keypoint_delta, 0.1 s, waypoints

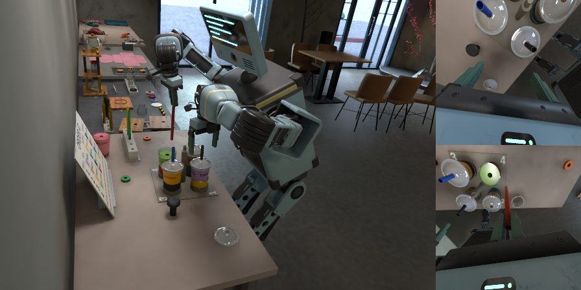R -137 461 1250, 15 98 11, -56 -1 83, 12. L 1 548 1041, 0 100 1, 76 0 65, 100. Base. Camera 784, 5 46 89, 99 -10 0

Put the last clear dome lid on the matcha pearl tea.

R582477474500499503505500496 L536519409494501506507500492 B500501500
